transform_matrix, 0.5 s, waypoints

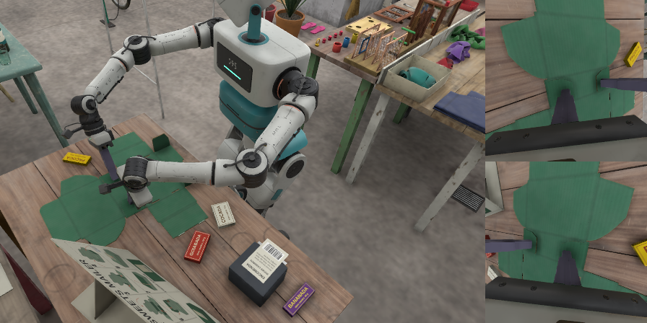R 596 -47 822, -2 42 -91, 6 -90 -42, 0. L 587 86 822, 4 -42 -91, 6 -91 42, 0. Base. Camera 734 824 1722, -44 -55 -71, -81 58 6
right matrix: 0.998 0.063 -0.022 0.596 0.067 -0.904 0.422 -0.047 0.007 -0.423 -0.906 0.822; gripper: 0.000
left matrix: 0.997 0.062 0.038 0.587 0.072 -0.905 -0.419 0.086 0.008 0.421 -0.907 0.822; gripper: 0.000
base: 0.000 0.000 0.000

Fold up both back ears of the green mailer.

right matrix: 0.998 0.062 -0.029 0.596 0.068 -0.906 0.418 -0.045 0.000 -0.419 -0.908 0.814
left matrix: 0.997 0.068 0.022 0.584 0.071 -0.953 -0.294 0.117 0.001 0.295 -0.955 0.861
